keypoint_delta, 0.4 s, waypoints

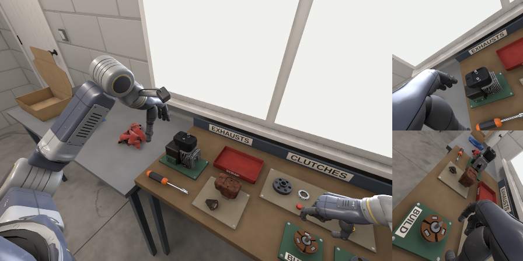R 350 535 245, 0 100 3, -81 -2 59, 39, tips 16 11 116, 15 86 121, 6 44 74, -9 41 66, -21 39 59. L -122 349 471, 0 100 0, -34 0 -94, 96, tips 15 12 123, 21 -106 124, 4 -106 125, -13 -107 122, -28 -104 102. Base. Camera 1474, 0 61 79, 100 0 0

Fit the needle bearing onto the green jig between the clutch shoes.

R593504520483500500519501491t500511491i501493489m500500500r500500500l500500500 L501500500 B500500500
